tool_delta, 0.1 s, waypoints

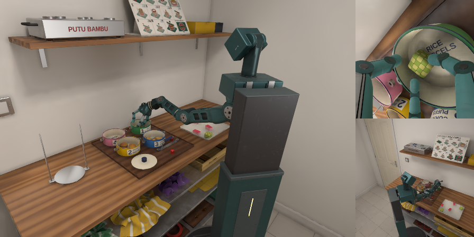R -257 694 1393, -49 87 -8, 82 44 -37, 51, tips 0 -34 153, 30 17 153, -29 17 152. Base. Camera 760, 2 42 91, 100 -4 0

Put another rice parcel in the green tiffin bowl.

R490483465499501501499t500500500i500500500m500500500 B500500500
